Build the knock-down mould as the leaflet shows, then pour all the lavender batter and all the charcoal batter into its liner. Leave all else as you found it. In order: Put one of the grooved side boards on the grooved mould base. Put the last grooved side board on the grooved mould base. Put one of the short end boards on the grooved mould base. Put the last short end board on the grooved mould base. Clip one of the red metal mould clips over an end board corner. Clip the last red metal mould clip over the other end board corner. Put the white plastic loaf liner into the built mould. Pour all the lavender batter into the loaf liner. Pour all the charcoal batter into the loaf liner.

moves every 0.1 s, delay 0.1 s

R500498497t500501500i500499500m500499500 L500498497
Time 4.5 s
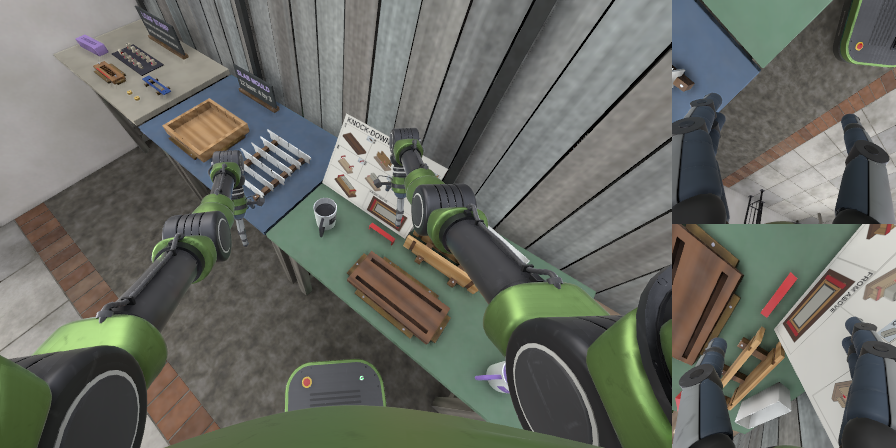C558 R552699392500600500494500600126t500425646i512574647m488574647e553613328 L424707379500600500506500400126t500575645i512426647m488426647e434619316

R502499496500498500500t500509500i500491500m500491500 L500498498501502500500
R504501496501495500500t500512500i500488500m500488500 L498499499501505500500
R509505495501490500500t500511500i500489500m500489500 L496500500502510501500
R514509495501484501500t500510499i500490499m500490499 L493500501503516502500
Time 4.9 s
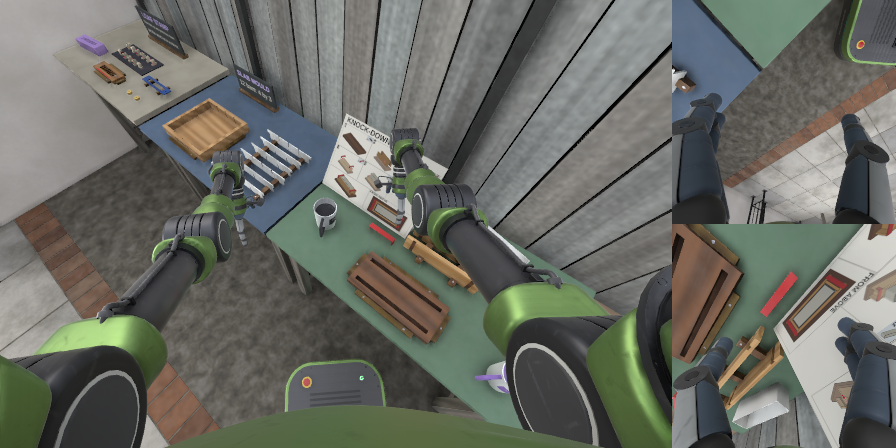C558 R553700392500600500491500600112t500434646i512564647m488564647e553613328 L423708379500600501503501400126t500575645i512426647m488426647e434620316

R518511495501479501500t500511500i500489500m500489500 L492500501505521502500
R521512494501476501500t500511500i500489500m500489500 L491499501506524502500
R522511492501475500500t500512500i500488500m500488500 L491497500506525502500
R522510491501475500500t500511500i500489500m500489500 L490496499506525503500
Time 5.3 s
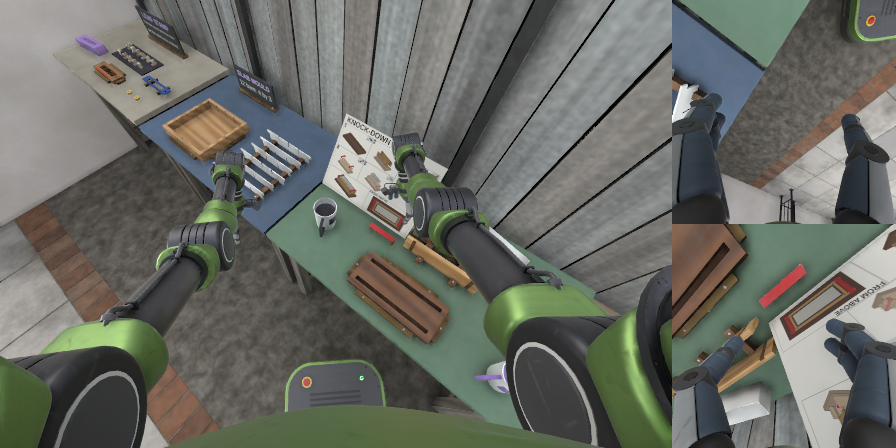C558 R558704391499600501469499595088t500447646i512552647m488552647e554614327 L421708380499600506480505402126t500575645i512426647m488426647e435623313

R522509490501475500500t500511500i500489500m500489500 L490494498506525503500
R522508490501474500500t500511500i500488500m500488500 L490494497506525503500
R522507490501474500500t500512500i500488500m500488500 L490493497505526503500
R522507490501474500500t500505499i500497499m500497499 L490492496505526503500
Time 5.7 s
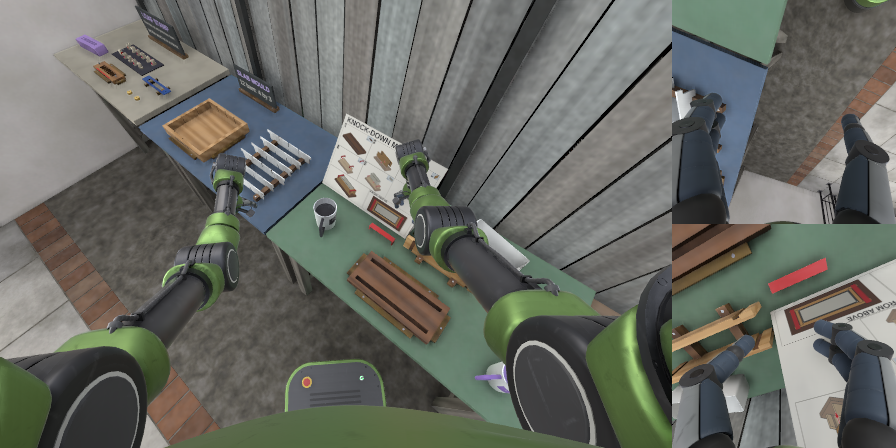C558 R565707389498600501444498583062t500460646i512539647m488539647e555622321 L417707381499599513454511412126t500575645i512426647m488426647e436631305

R522506489500474500500t500516497i500488498m500488498 L491491495506526503500
R522506489500474500500t500503500i500498500m500498500 L491491494506525503500
R522505488500475500500t500514497i500489498m500489498 L491491494506525503500
R522505488501475500500t500496501i500501501m500501501 L491490494506525503500
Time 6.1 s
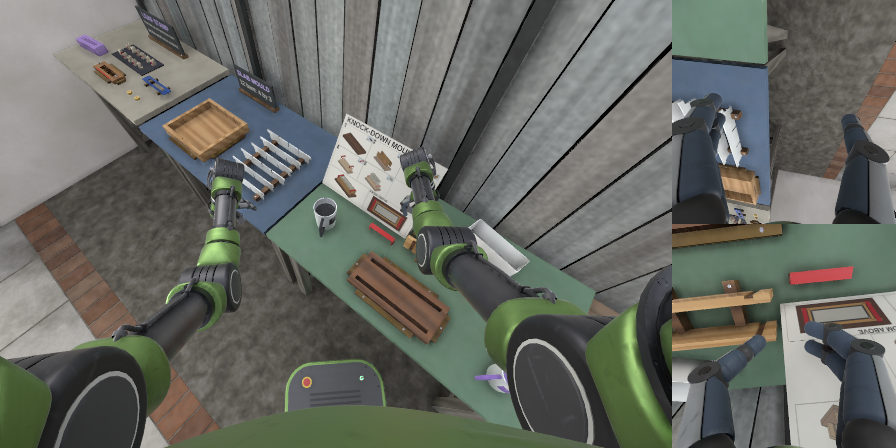C558 R573710386497600501420497561042t500471645i512530646m488530646e557631312 L414704380501598519428514432126t500575645i512426647m488426647e437639295

R522505488501474500500 L490490494506525503500
R522504488501474499500 L490490493506525503500
R522504488500474499500 L491490493506525503500
R521504487500474499500 L491489493506526503500
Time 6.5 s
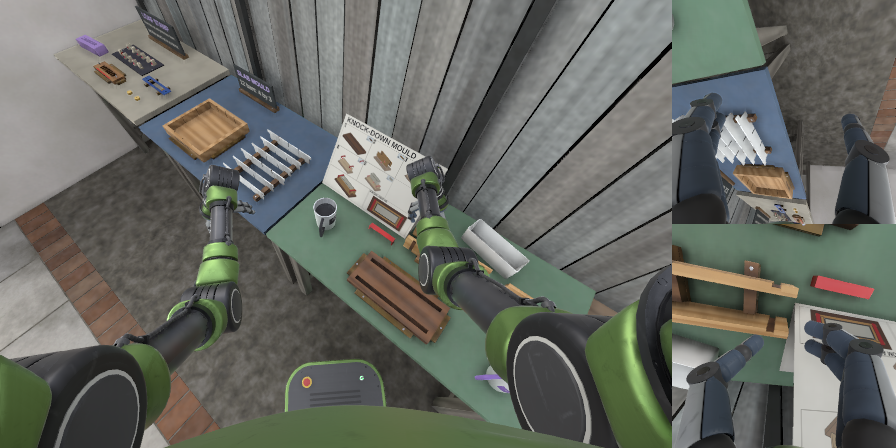C558 R579711383497600501408497539046t500468645i512531647m488531647e558636305 L411701378504597524413515453126t500575645i512426647m488426647e437643288

R521504487500474500500 L491489493506526503500
R521504487501475500500 L491489493506525503500
R521503487501475500500 L491489493507525503500
R522503486501475499500 L491489492506525503500
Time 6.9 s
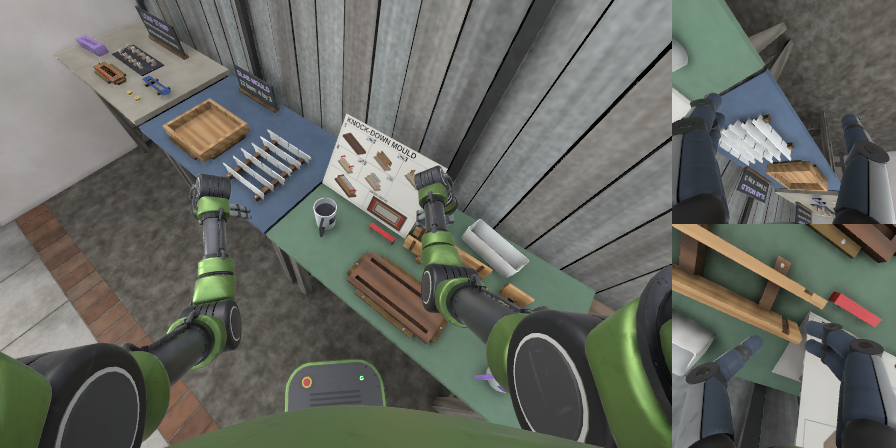C558 R586713379497600500401497511046t500467645i512531647m488531647e560642297 L409698377509595529403515480126t500575645i512426647m488426647e437647280

R522503486501474499500 L491489492506525503500
R521504486501474499500 L491488492506525503500
R521504487501474500500 L491489492507525503500
R521503487501474499500 L491489492507525503500
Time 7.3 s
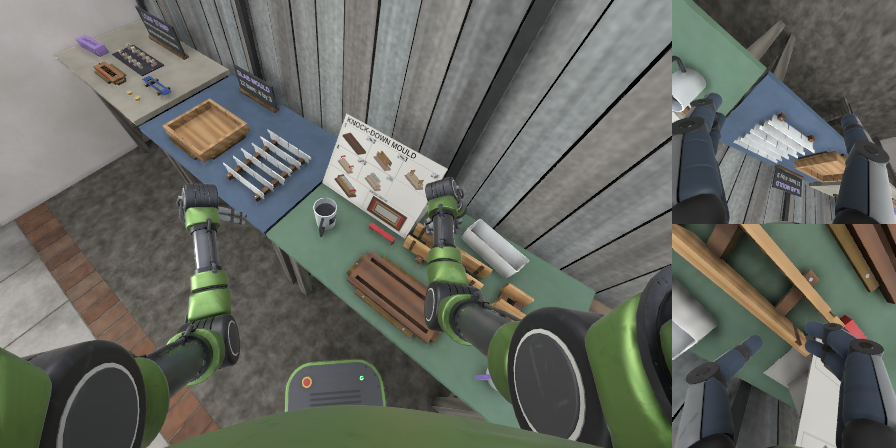C558 R593714375497600499402497482047t500467645i512531647m488531647e561646289 L406694375514594532401512509126t500575645i512426647m488426647e437650273

R521503487501474499500 L492489493507525504500
R521503486501475499500 L492489493507525504500
R520503486501475499500 L492489493507525504500
R520504486501475499500 L492489493506524504500
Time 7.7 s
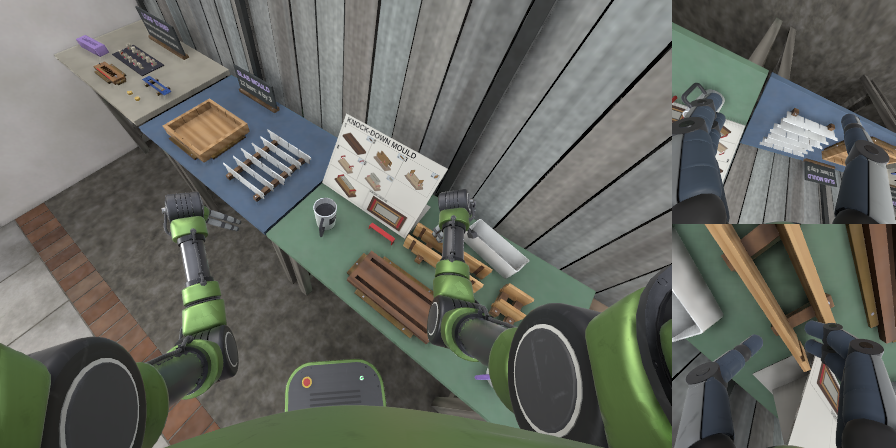C558 R600715371498600499411498455047t500467645i512531647m488531647e562649281 L404691373520592534407507537126t500575645i512426647m488426647e436651267

R520504487501475499500 L493491493505521503500
R519505487501475499500 L495492495505517503500
R516508489501479499500 L497495496503511502500
R512513491501485499500 L498497497502506501500
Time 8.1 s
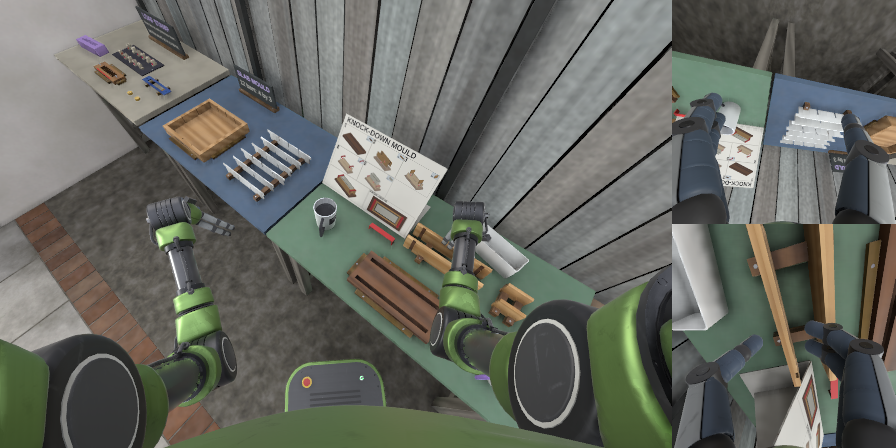C558 R606717367499600499428499430047t500467645i512531647m488531647e563651274 L402688371525591534419500558126t500575645i512426647m488426647e435652264

R507513494501491499500
R504509497
R501504498 L500500499
hold
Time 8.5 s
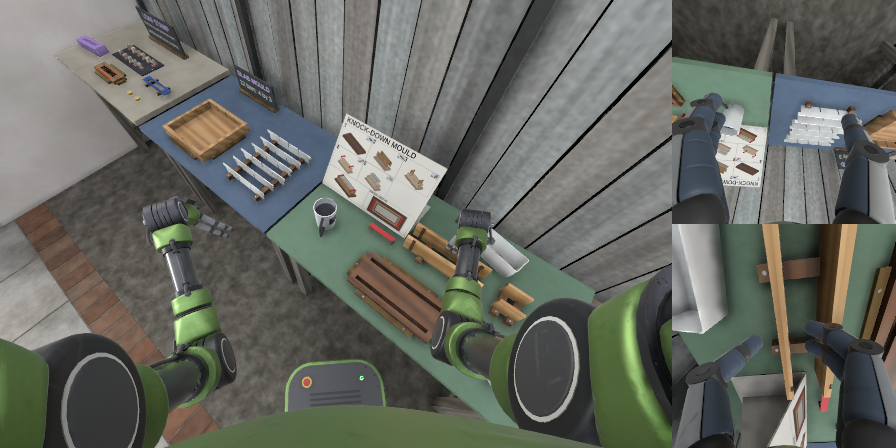C558 R608721366500600500434500425047t500467645i512531647m488531647e564651273 L401688371525591534420500560126t500575645i512426647m488426647e435652264

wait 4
L501499498
R500499498
hold
hold
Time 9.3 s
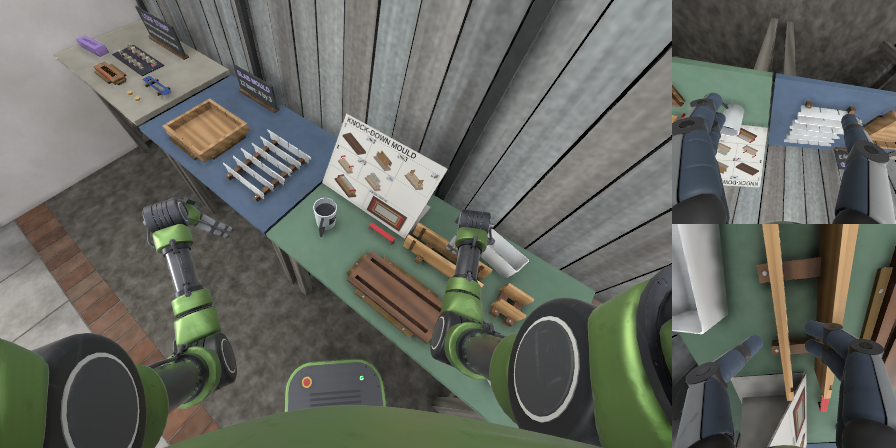C558 R608721366500600500434500425047t500467645i512531647m488531647e564651273 L401688371525591534420500560126t500575645i512426647m488426647e435652263

hold
R499506499t500504500i500495500m500495500
R499514499
R499523499500499500500t500505500i500495500m500495500
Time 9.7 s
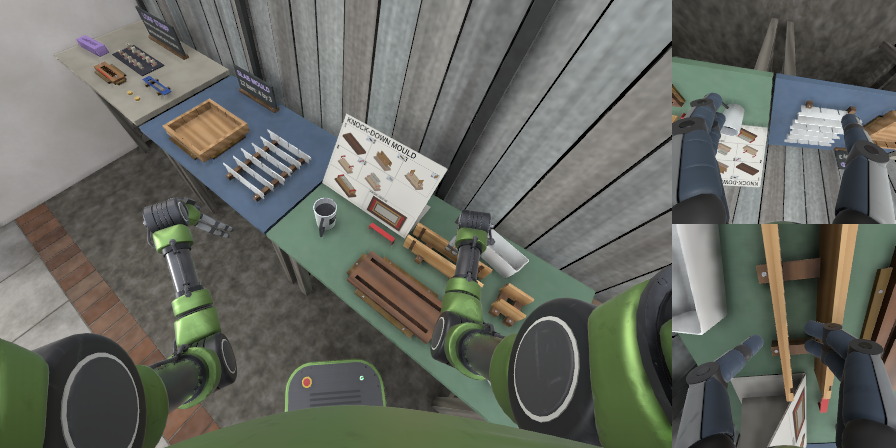C558 R608722365500600500434500425041t500470645i512528647m488528647e564651273 L402688371525591534420500560126t500575645i512426647m488426647e435652263

R499529500t500504500i500495500m500495500
R499527500t500504500i500495500m500495500
R499522499500500500500t500504500i500495500m500495500
R500514498t500504500i500495500m500495500
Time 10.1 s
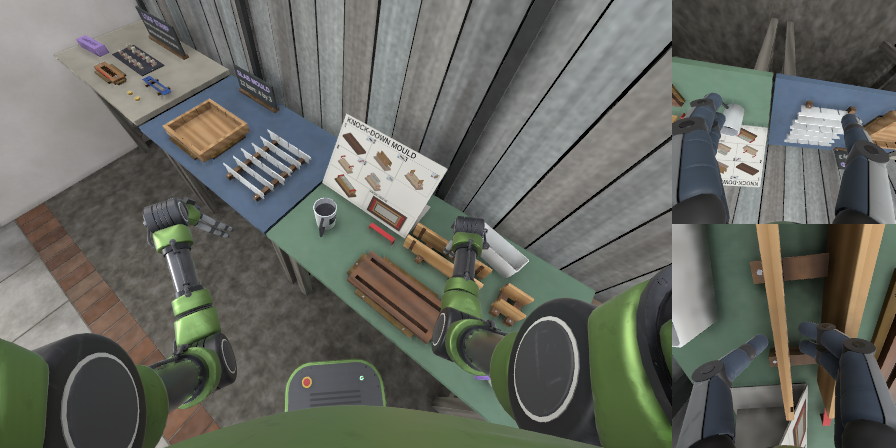C558 R608730366500600500435500424033t500474645i512523647m488523647e564651275 L402688371525591534420500560126t500575645i512426647m488426647e435652263

R500507498t500504500i500495500m500495500
Rt500504500i500495500m500495500
Rt500504500i500495500m500495500
Rt500504500i500495500m500495500
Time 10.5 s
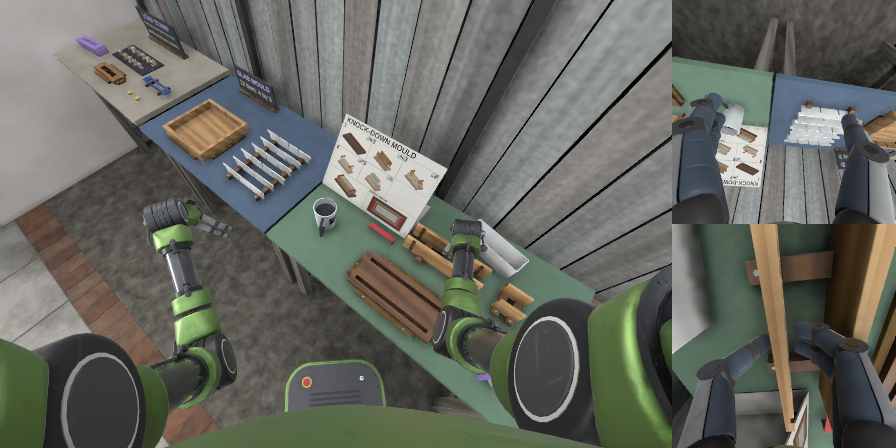C558 R608733365500600500435500424021t500479645i512517647m488517647e565650276 L402688371525591534420500560126t500575645i512426647m488426647e435652263

Rt500504500i500495500m500495500
Rt500504500i500495500m500495500
Rt500504500i500495500m500495500
Rt500504500i500495500m500495500
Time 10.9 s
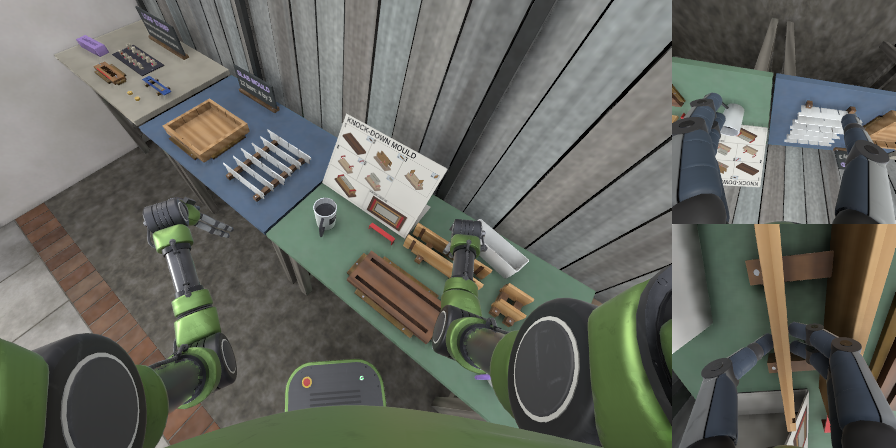C558 R608733365500600500435500424013t500483645i512513647m488513647e565650276 L402688371525591534420500560126t500575645i512426647m488426647e435652263

Rt500501500i500499500m500499500
Rt500512495i500491496m500491496
Rt500524488i500482491m500482491
Rt500532481i500475486m500475486
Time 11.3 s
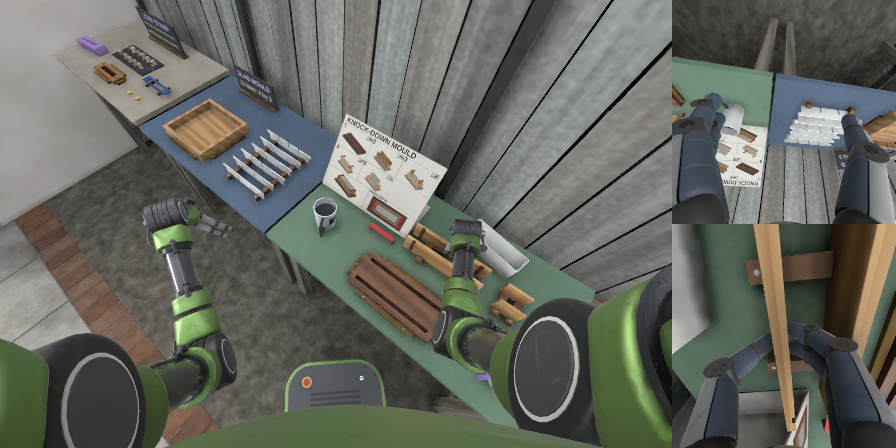C558 R608733365500600500434500424010t500484645i512511647m488511647e565650276 L402688371525591534420500560126t500575645i512426647m488426647e435652263

Rt500530482
R500494499i500475487m500475487
R500485500
R501473496t500528484
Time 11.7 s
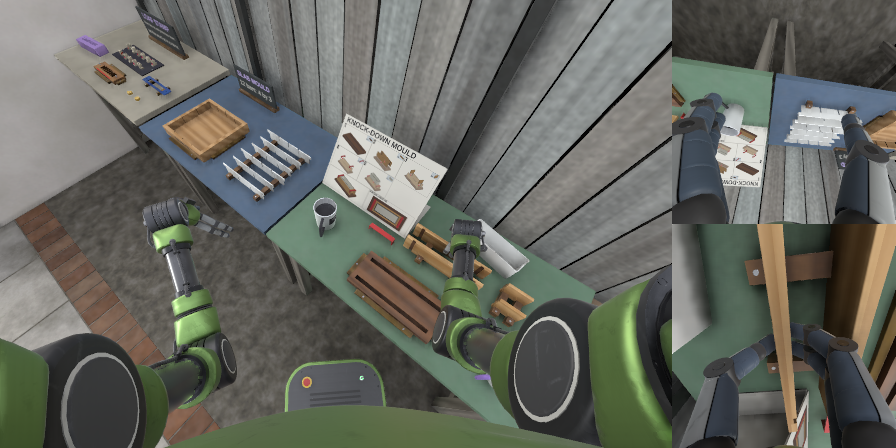C558 R608733365500600500434500424007t500486644i512510646m488510646e565650276 L401688371525591534420500560126t500575645i512426647m488426647e435652263

R504462488499500500500
R498454480
R485447475498499502500
R466451473
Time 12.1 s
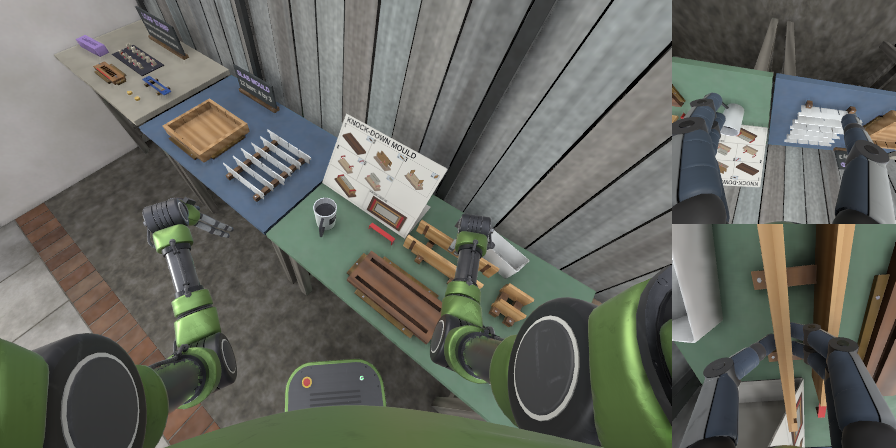C558 R608721362500600499434499425007t500486644i512510646m488510646e563652271 L401688371525591534420500560126t500575645i512426647m488426647e435652263

R449462474498499503500
R439480472498500502500
R434499471498501501500
R435514467
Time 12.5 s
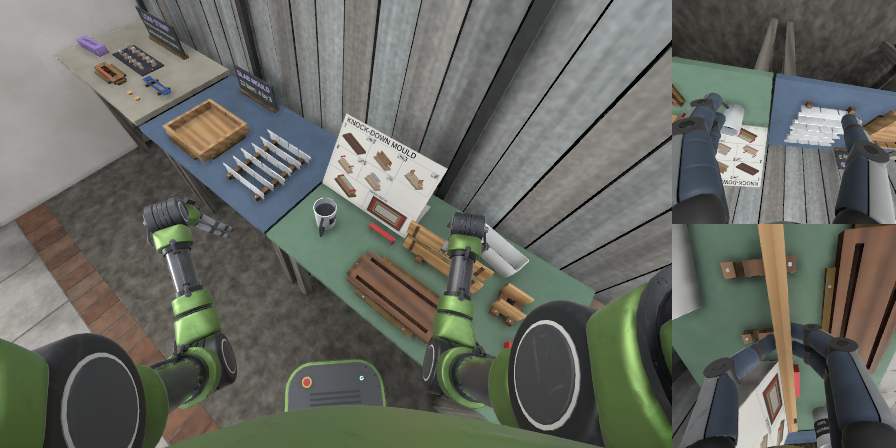C558 R593710354498600497435497424007t500486644i512510646m488510646e557654261 L402688371525591534420500560126t500575645i512426647m488426647e435652263

R437522464
R441525461499500501500
R445526460
R456526466
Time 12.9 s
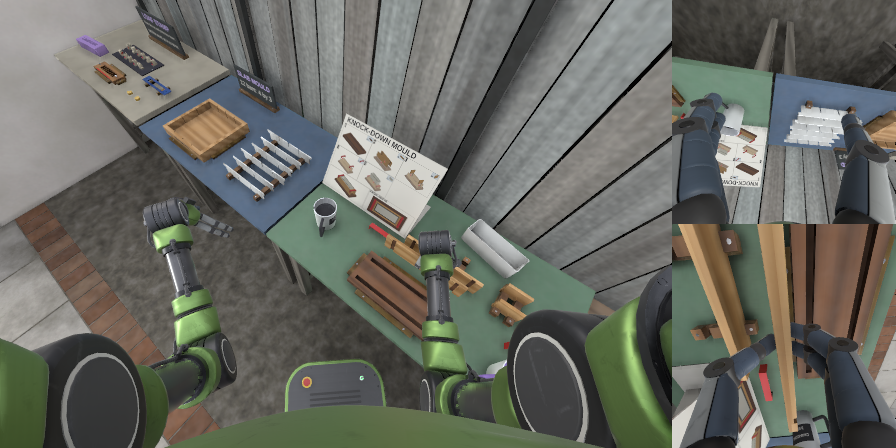C558 R572717343498600496435496425007t500486644i512510646m488510646e554654247 L402688371525591534420500560126t500575645i512426647m488426647e436652263

R471527477500500501500
R486523488
hold
R499506498
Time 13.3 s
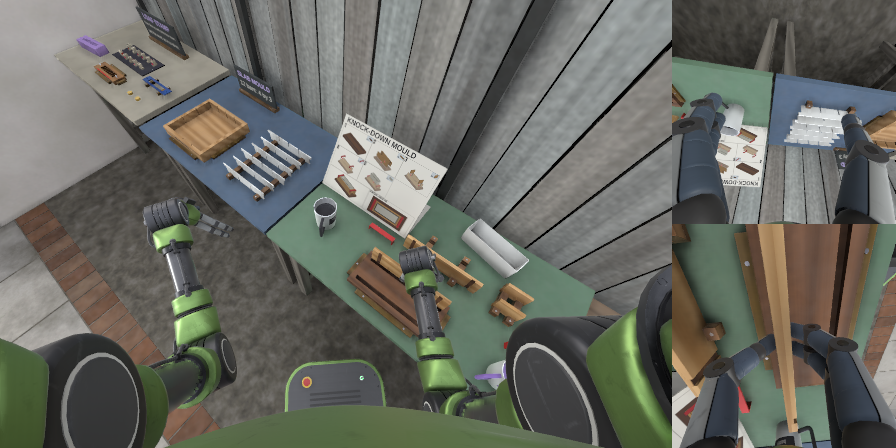C558 R563725336497600496435495425007t500486644i512510646m488510646e554654240 L402688371525591534420500560126t500575645i512426647m488426647e436652264

hold
hold
hold
R500500499499500501500
R501501500497500501500
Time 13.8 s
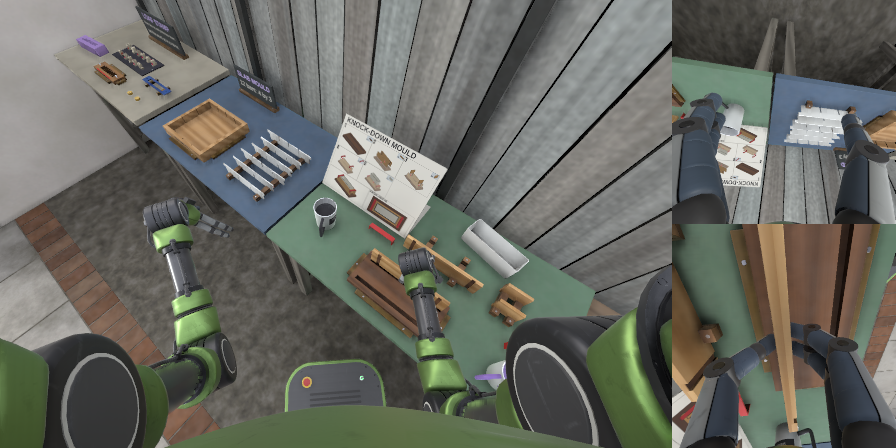C558 R563726336497600496435495425007t500486644i512510646m488510646e554654239 L402688371525591534420500560126t500575645i512426647m488426647e436652263

R501503500496500501500i500474486m500474486
R502503501496500500500
R501503500497500500500
R501503499
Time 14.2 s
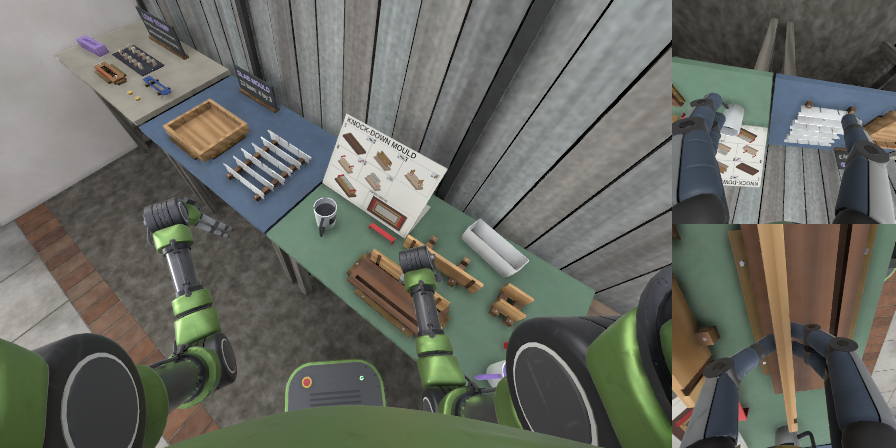C558 R563727336496600492435492425007t500486644i512510646m488510646e554654242 L402688371525591534420500560126t500575645i512426647m488426647e436652263

R500504499
R500504499
R499504500
R498503501
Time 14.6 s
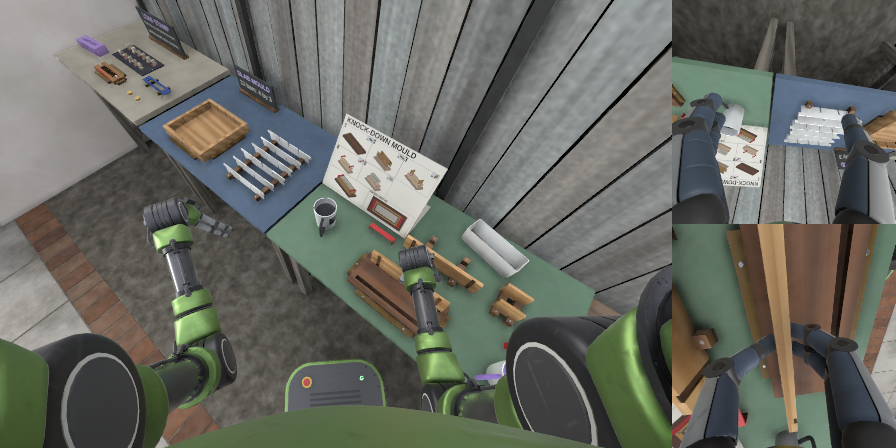C558 R563729336496599491435490425007t500486644i512510646m488510646e554654243 L402688371525591534420500560126t500575645i512426647m488426647e436652263

R498504501501500501500
R500504500
R501506499502500502500
R502506498502500502500
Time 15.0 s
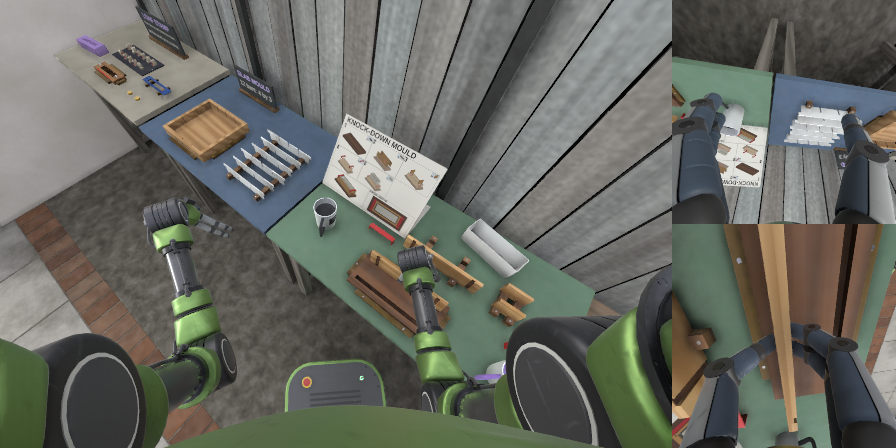C558 R562731336495600491435490425007t500486644i512510646m488510646e554654243 L402688371525591534420500560126t500575645i512426647m488426647e436652263

R501505498
hold
hold
Rt500527485
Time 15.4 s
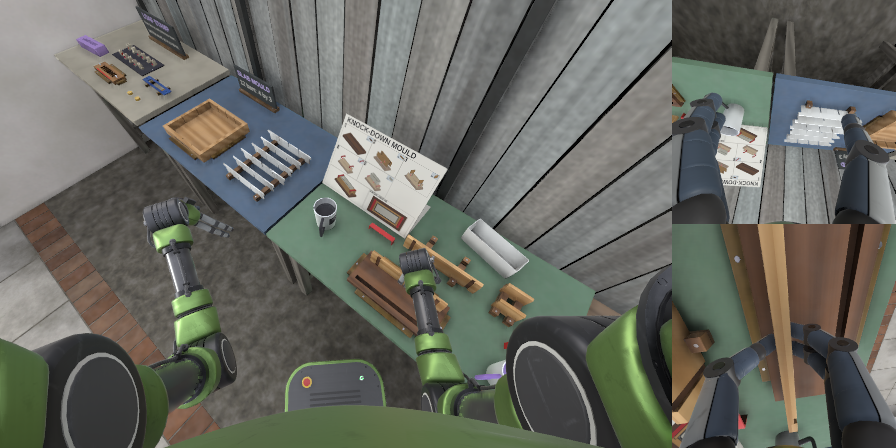C558 R563732336494600493435491425007t500486644i512510646m488510646e554654243 L402688371525591534420500560126t500575645i512426647m488426647e436652264

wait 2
Rt500515494i500486494m500486494
Rt500501500i500499500m500499500
Rt500498500i500501500m500501500
Rt500497500i500503500m500503500
Rt500497499i500503499m500503499
R501501499t500492500i500511499m500511499
Rt500491501i500510500m500510500
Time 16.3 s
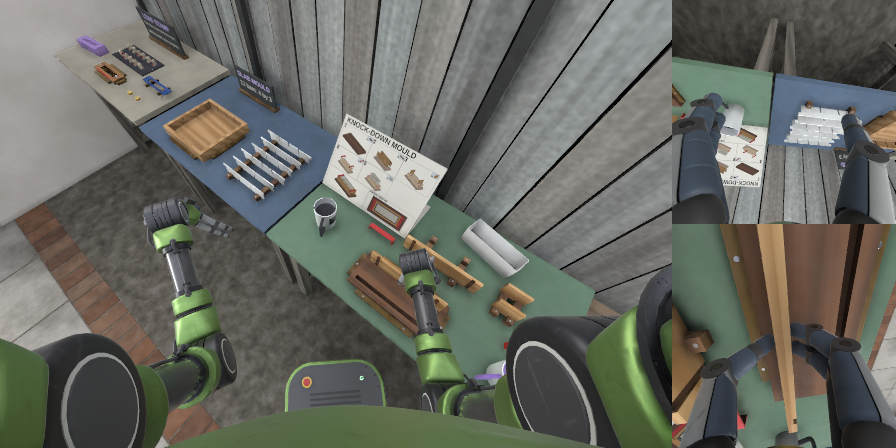C558 R563733336494600493435491425014t500482644i512513647m488513647e554654243 L402688371525591534420500560126t500575645i512426647m488426647e436652264

Rt500495501
Rt500499501
Ri500501500m500501500
hold
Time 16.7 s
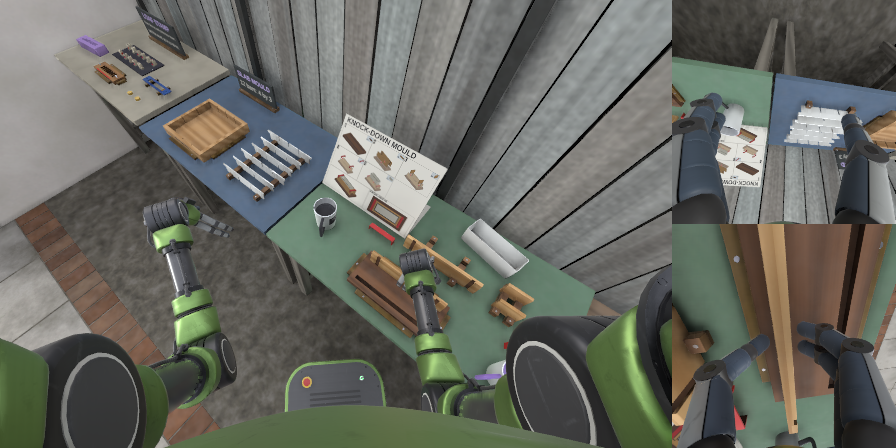C558 R563733336494600493435491425029t500476645i512523646m488523646e554654243 L402688371525591534420500560126t500575645i512426647m488426647e436652264

hold
R500490499t500495500i500505500m500505500
R500480499t500491500i500509500m500509500
R502466500
R507459503500500499500
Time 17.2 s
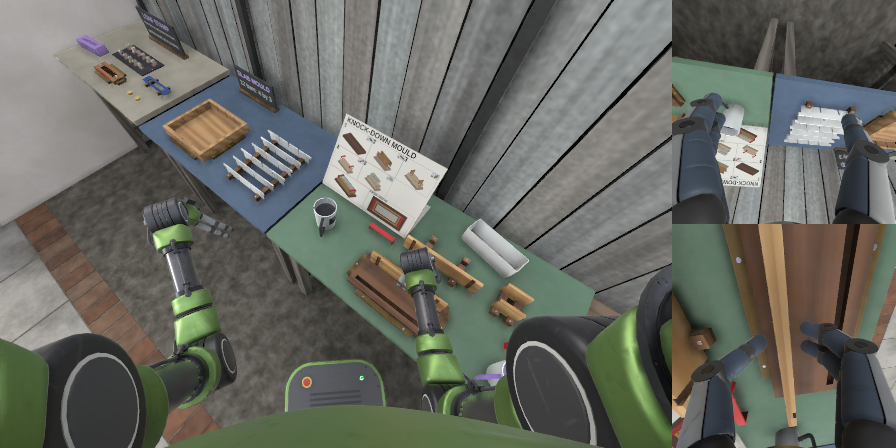C558 R563729336494600493435491425040t500471645i512528646m488528646e554654242 L402688371525591534420500560126t500575645i512426647m488426647e436652263

R524463512499500496500
R542474522498500493500
R557485530497500490500
R563492534497500489500
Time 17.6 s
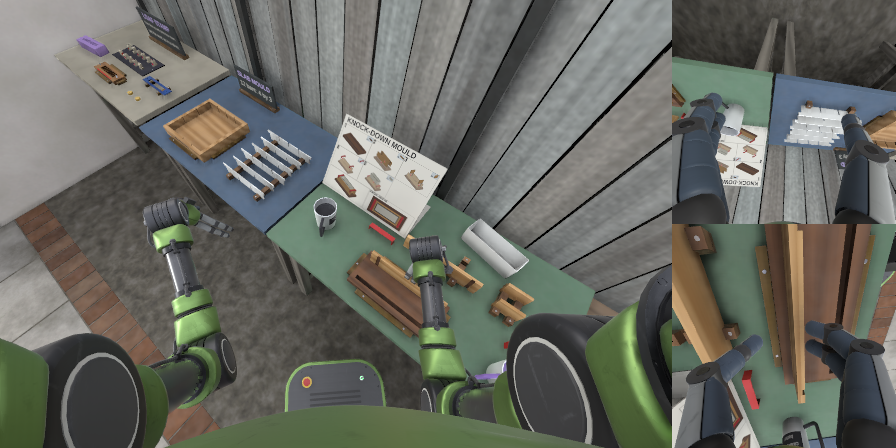C558 R571719341498600492434493425047t500467645i512531646m488531646e554654245 L402688371525591534420500560126t500575645i512426647m488426647e436652264

R564496534498499489500
R561498531498499490500
R546505522499499492500
R529511513499500494500
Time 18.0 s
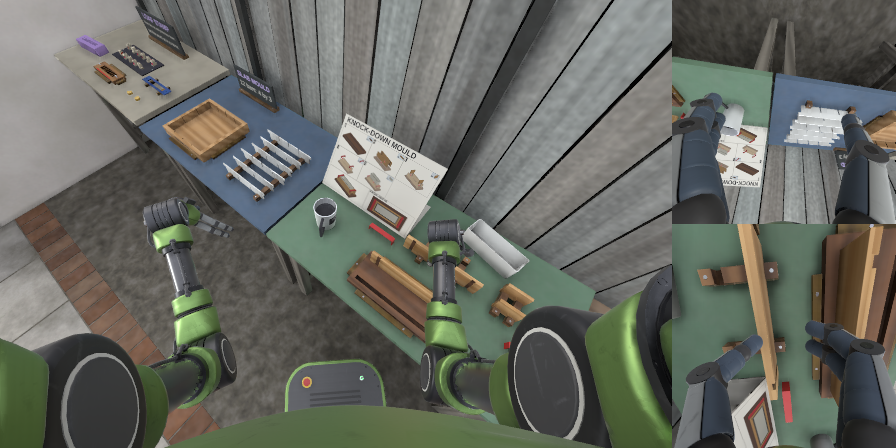C558 R593718352510599489435498424047t500467645i512531646m488531646e556654260 L402688371525591534420500560126t500575645i512426647m488426647e435652263

R514512505
R505507502
hold
hold
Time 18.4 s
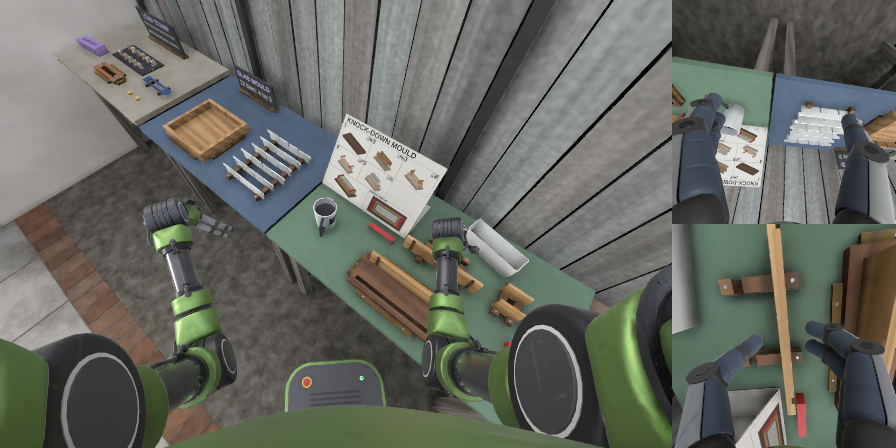C558 R596721353513598488434499425047t500467645i512531646m488531646e557654263 L402688371525591534420500560126t500575645i512426647m488426647e435652263

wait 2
R500507499t500505500i500495500m500495500
R500515499
R500524499
R500529499t500505500i500495500m500495500
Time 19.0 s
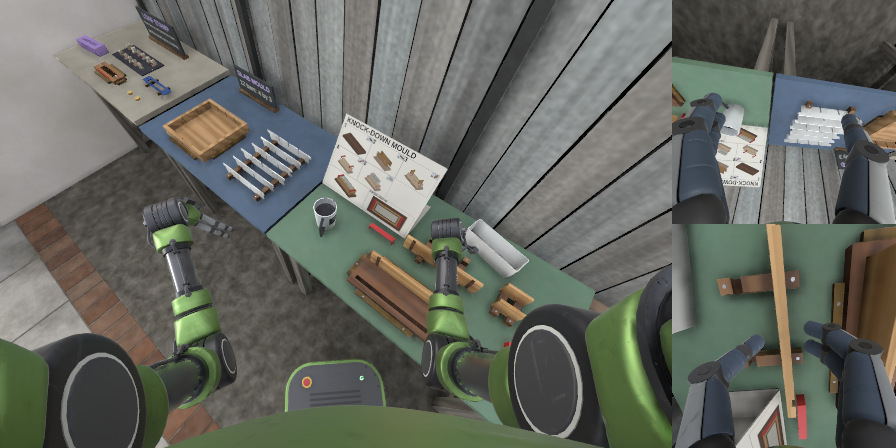C558 R596723354513598488434500425041t500470645i512529646m488529646e557654264 L402688371525591534420500560126t500575645i512426647m488426647e436652263

R500528499t500505500i500495500m500495500
R500523498t500505500
R500514498t500505500i500495500m500495500
Rt500505500i500496500m500495500
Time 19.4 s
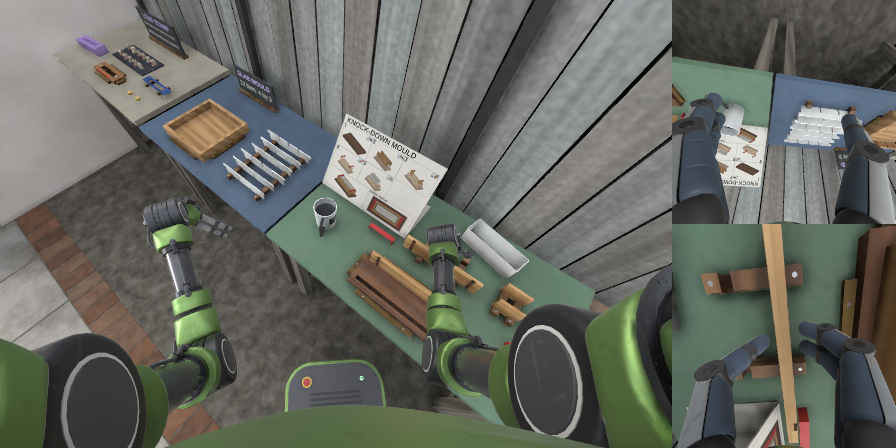C558 R596732353513598488434500425031t500476645i512523646m488523646e558653266 L402688371525591534420500560126t500575645i512426647m488426647e436652263

Rt500505500i500496500
Rt500505500i500495500m500495500
Rt500505500m500495500
Rt500505500i500496500
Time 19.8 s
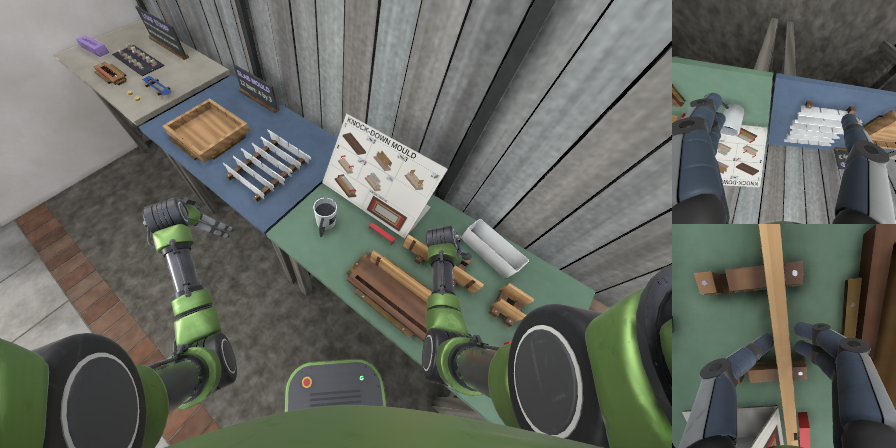C558 R596733353513598488434500425019t500482645i512518646m488518646e558653266 L402688371525591534420500560126t500575645i512426647m488426647e436652263

Rt500505500i500495500m500495500
Rt500505500m500495500
Rt500499500i500495500m500498500
Rt500506497i500496498m500496498
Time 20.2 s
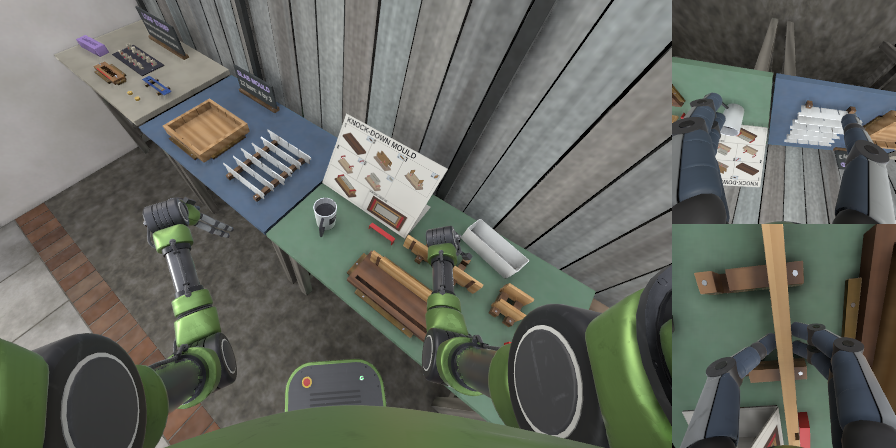C558 R596733353513598488434500425012t500486646i512514647m488514647e558653266 L402688371525591534420500560126t500575645i512426647m488426647e436652263

Rt500519491i500487494m500487494
Rt500530483i500480490m500479490
Rt500531481i500477488m500476488
Ri500476488
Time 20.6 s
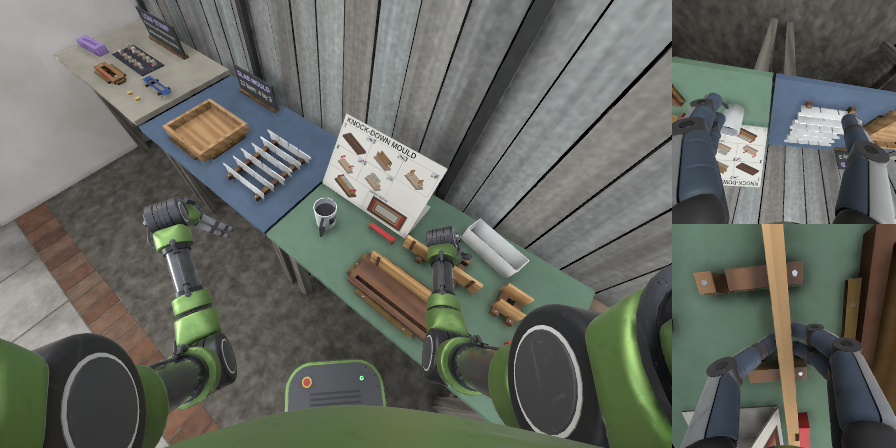C558 R596733353513598488434500425008t500488645i512513646m488513646e558653266 L402688371525591534420500560126t500575645i512426647m488426647e435652263

R500494499t500529483m500475488
R500486500t500528483
R499475498500501500500
R495465496500504501500
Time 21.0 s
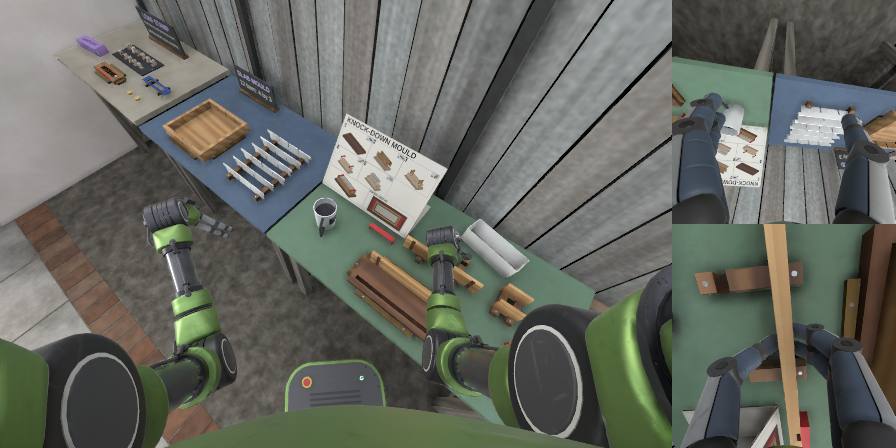C558 R596732353513598488434500425007t500489644i512513646m488513646e558653265 L402688371525591534420500560126t500575645i512426647m488426647e435652263

R488460491500509501500
R480460486499515501500
R473463482499521501500
R470466479499524501500
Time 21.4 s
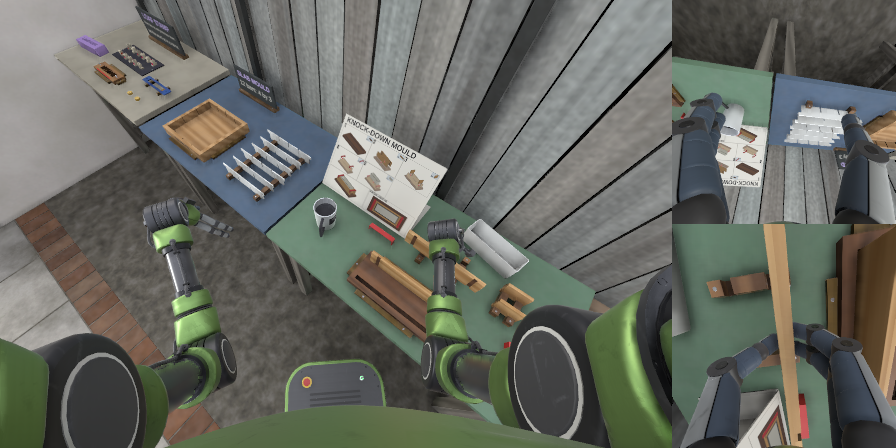C558 R593721351511599487429499430007t500489644i512513646m488513646e556654262 L402688371525591534420500560126t500575645i512426647m488426647e435652263

R468467478499525501500
R467467477499525501500
R467468477499525500500
R467468477499526500500
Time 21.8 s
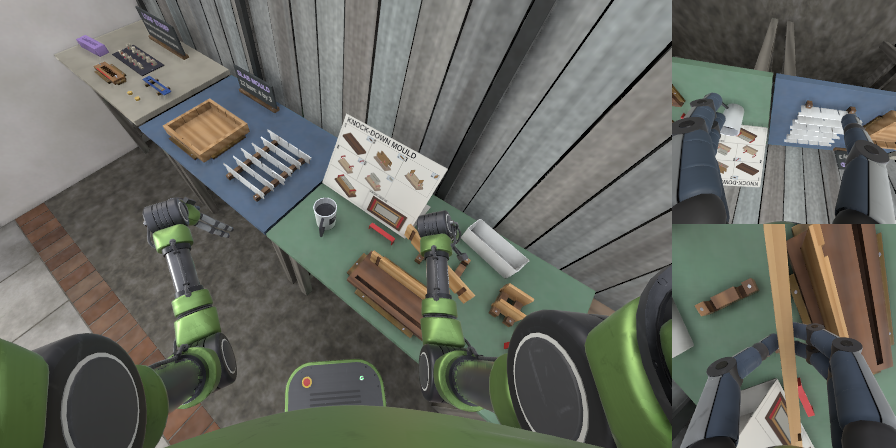C558 R583711345507599484413498451007t500489644i512513646m488513646e555654259 L402688371525591534420500560126t500575645i512426647m488426647e436652263

R468468478500526499500
R469469478500525499500
R472473480500521499500
R478479484499517499500
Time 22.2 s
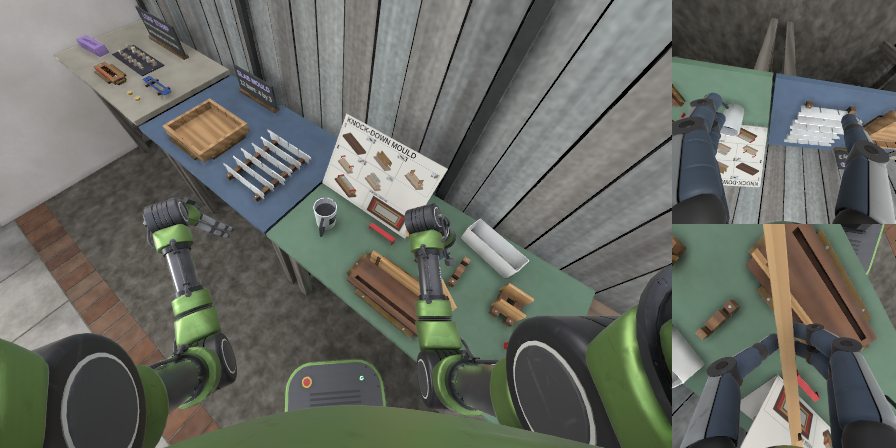C558 R573701338503599483403499477007t500489644i512513646m488513646e554654257 L402688371525591534420500560126t500575645i512426647m488426647e436652263

R485486489499511499500
hold
R497496497500503500500
hold
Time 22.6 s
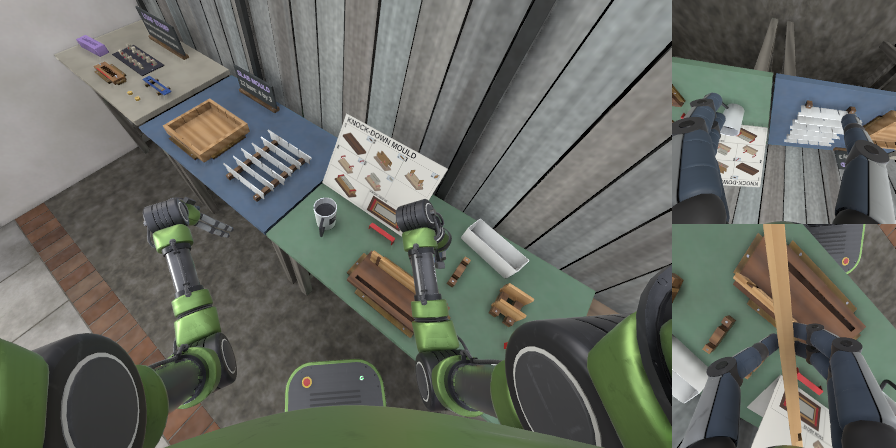C558 R567695334501598483400500492007t500489644i512513646m488513646e554654257 L402688371525591534420500560126t500575645i512426647m488426647e436652263

hold
hold
hold
B500498494
